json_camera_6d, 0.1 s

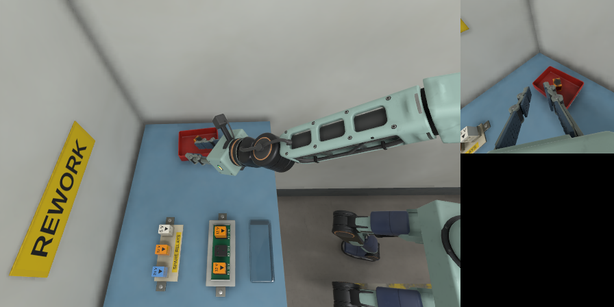R -95 -7 669, -64 -2 77, 52 -75 41, 34. Base. Camera 669, -5 -50 -87
{"arm": {"position": [-0.095, -0.007, 0.669], "rotation": [-0.569, -0.659, -0.491, 0.518, -0.752, 0.408], "gripper": 0.034}, "base": [0.000, 0.000, 0.000]}

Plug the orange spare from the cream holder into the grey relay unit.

{"arm": {"position": [-0.101, 0.038, 0.646], "rotation": [-0.603, -0.605, -0.521, 0.418, -0.795, 0.439], "gripper": 0.034}, "base": [0.000, 0.000, 0.000]}
